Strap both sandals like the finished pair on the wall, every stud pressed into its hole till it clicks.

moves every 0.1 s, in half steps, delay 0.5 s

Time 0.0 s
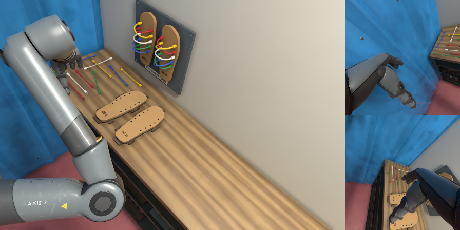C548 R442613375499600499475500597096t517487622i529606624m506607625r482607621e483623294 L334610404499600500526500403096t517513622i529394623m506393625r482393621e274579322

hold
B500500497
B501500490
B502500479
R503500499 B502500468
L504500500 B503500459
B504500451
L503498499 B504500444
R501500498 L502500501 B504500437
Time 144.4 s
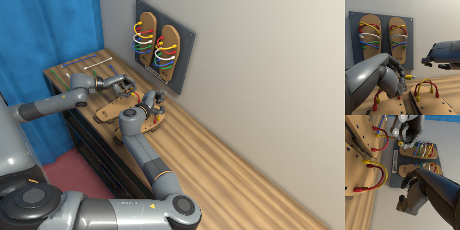C548 R518660404578551538475469592008t517529608i525564609m506544575r487540567e526627284 L486666420576565493445557439000t518462607i524450609m506455563r486457556e356678383

L508516506550514522500
L509514509548516521500e501462553
L507512513546516520500e501458553
L505510512544514519500
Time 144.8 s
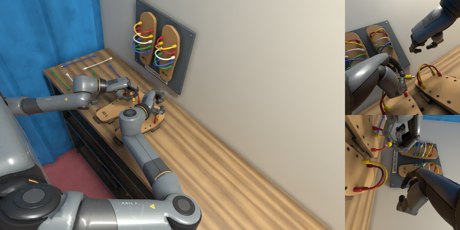C548 R518660404578551538475469592008t517529608i525564609m506544575r487540567e526627283 L487671421563576516429564471000t518462607i524450609m506455563r486457556e355673393

L505508512543514518500
L505506512539514516500
L506504510535514516500
L506504510533514515500
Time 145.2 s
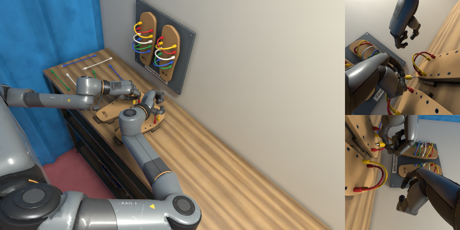C548 R518660404578551538475469592008t517529608i525564609m506544575r487540567e526627283 L489674423553575539418557503000t518462607i524450609m506455563r486457556e355665404

L503504511529512513500
L501502507517506507500
hold
hold
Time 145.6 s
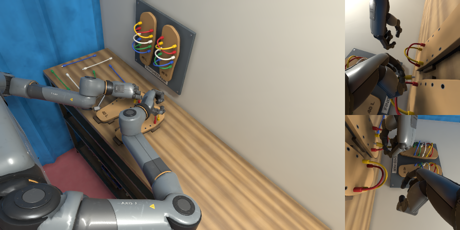C548 R518660404578551538475469592008t517529608i525564609m506544575r487540567e526627283 L490676427549567556413540528000t518462607i524450608m506455563r486457556e357658412

hold
hold
L503500499505502496500
L504502497511502492500
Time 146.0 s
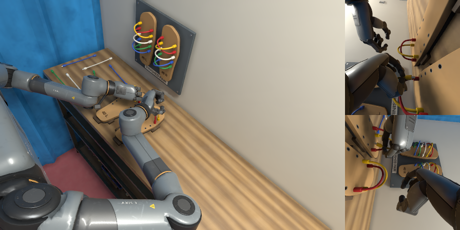C548 R518660404578551538475469592008t517529608i525564609m506544575r487540567e526627283 L490676429548560564412528539000t518462607i524450608m506455563r486457556e358655415

L502508496512500490500
L502512496512500490500
L502512496510500494500
L500512500
L500510500
